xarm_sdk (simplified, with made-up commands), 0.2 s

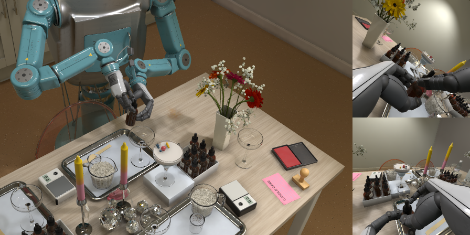R 498 -43 924, 29 47 -83, 87 -48 4, 19, tips 15 23 124, 16 70 125, 6 43 74. L 492 -38 880, 55 -82 -17, -80 -58 18, 30, tips 13 -23 124, 22 -67 126, 4 -69 126. Camera 1614 -578 1987, -63 41 -67, 47 88 9
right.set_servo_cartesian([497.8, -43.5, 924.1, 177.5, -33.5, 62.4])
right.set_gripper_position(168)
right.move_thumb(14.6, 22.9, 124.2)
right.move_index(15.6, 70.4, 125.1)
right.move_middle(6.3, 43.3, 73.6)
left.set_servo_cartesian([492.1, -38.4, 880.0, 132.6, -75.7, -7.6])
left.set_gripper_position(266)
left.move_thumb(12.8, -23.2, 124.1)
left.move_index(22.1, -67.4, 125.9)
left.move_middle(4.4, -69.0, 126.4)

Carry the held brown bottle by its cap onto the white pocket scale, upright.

right.set_servo_cartesian([498.8, -43.3, 925.1, 178.2, -25.8, 65.2])
right.set_gripper_position(169)
right.move_thumb(14.8, 23.0, 124.2)
right.move_index(15.9, 70.3, 125.0)
right.move_middle(6.2, 43.4, 73.8)
left.set_servo_cartesian([492.3, -38.2, 880.2, 132.5, -75.7, -7.5])
left.set_gripper_position(136)
left.move_thumb(17.5, -52.4, 114.8)
left.move_index(20.3, -47.9, 119.1)
left.move_middle(4.7, -56.3, 121.5)
